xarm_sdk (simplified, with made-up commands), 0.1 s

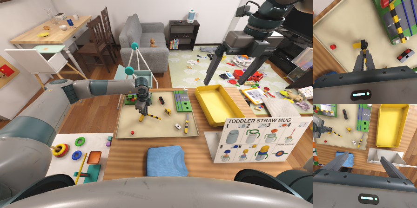R 444 -277 422, 0 0 -100, 0 -100 0, 128. L 525 66 68, 0 1 -100, 92 -39 -1, 9. Camera 130 -3 696, 60 -1 -80, -2 -100 0
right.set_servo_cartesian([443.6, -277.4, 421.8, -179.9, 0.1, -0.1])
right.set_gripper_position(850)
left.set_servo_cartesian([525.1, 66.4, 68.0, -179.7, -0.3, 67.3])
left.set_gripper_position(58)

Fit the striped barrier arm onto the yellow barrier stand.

right.set_servo_cartesian([443.9, -277.3, 421.7, -179.9, 0.1, -0.1])
left.set_servo_cartesian([525.2, 65.7, 63.2, -179.2, -0.1, 67.3])
left.set_gripper_position(1)
